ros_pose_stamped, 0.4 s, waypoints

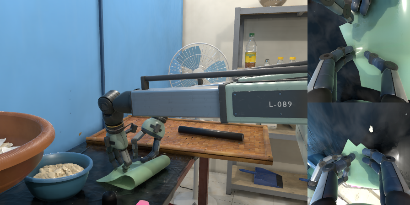R 666 -117 26, 29 46 -84, -74 -45 -50, 15, tips 0 -17 145, 12 16 147, -12 16 147. L 698 -31 21, 4 -31 -95, -86 47 -19, 25, tips 0 21 145, 12 -21 147, -12 -21 146. Camera 256 808 415, 35 -92 -18, -93 -36 0
right_pose: {position: {x: 0.6657, y: -0.1171, z: 0.0256}, orientation: {x: -0.850, y: 0.443, z: -0.024, w: 0.284}}
right_gripper: {position: 0.0153}
right_thumb: {thumb_x: 0.0000, thumb_y: -0.0165, thumb_z: 0.1453}
right_index: {index_x: 0.0115, index_y: 0.0161, index_z: 0.1467}
right_middle: {middle_x: -0.0115, middle_y: 0.0156, middle_z: 0.1466}
left_pose: {position: {x: 0.6980, y: -0.0306, z: 0.0212}, orientation: {x: 0.494, y: -0.855, z: 0.144, w: 0.061}}
left_gripper: {position: 0.0249}
left_thumb: {thumb_x: 0.0000, thumb_y: 0.0211, thumb_z: 0.1452}
left_index: {index_x: 0.0115, index_y: -0.0208, index_z: 0.1467}
left_middle: {middle_x: -0.0115, middle_y: -0.0211, middle_z: 0.1465}

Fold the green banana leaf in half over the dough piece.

right_pose: {position: {x: 0.6727, y: -0.1136, z: 0.0373}, orientation: {x: -0.854, y: 0.435, z: -0.021, w: 0.284}}
right_gripper: {position: 0.0164}
right_thumb: {thumb_x: 0.0000, thumb_y: -0.0166, thumb_z: 0.1454}
right_index: {index_x: 0.0115, index_y: 0.0165, index_z: 0.1471}
right_middle: {middle_x: -0.0115, middle_y: 0.0159, middle_z: 0.1461}
left_pose: {position: {x: 0.6974, y: -0.0363, z: 0.0196}, orientation: {x: 0.433, y: -0.898, z: 0.068, w: 0.024}}
left_gripper: {position: 0.0316}
left_thumb: {thumb_x: 0.0000, thumb_y: 0.0290, thumb_z: 0.1471}
left_index: {index_x: 0.0115, index_y: -0.0212, index_z: 0.1468}
left_middle: {middle_x: -0.0115, middle_y: -0.0207, middle_z: 0.1468}
